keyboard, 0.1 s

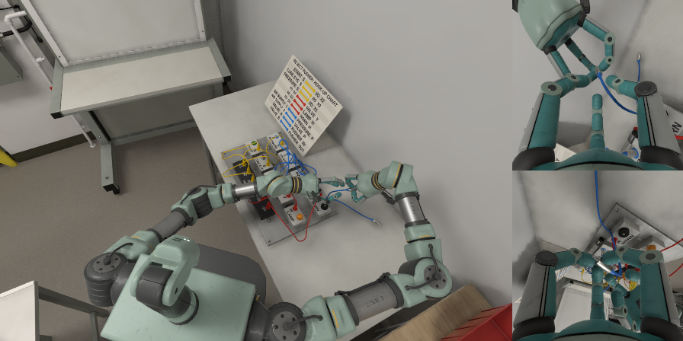R 360 879 532, -23 90 36, -91 -7 -41, 11, tips 0 -13 131, 15 7 131, -10 5 131. L 300 861 524, 98 20 6, -5 50 -86, 29, tips 0 23 147, 20 -11 146, -19 -12 147. Base. Camera 1044, 0 82 57, 100 0 0

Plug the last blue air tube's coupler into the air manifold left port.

R> x11 L> d2 f1 s1 l1
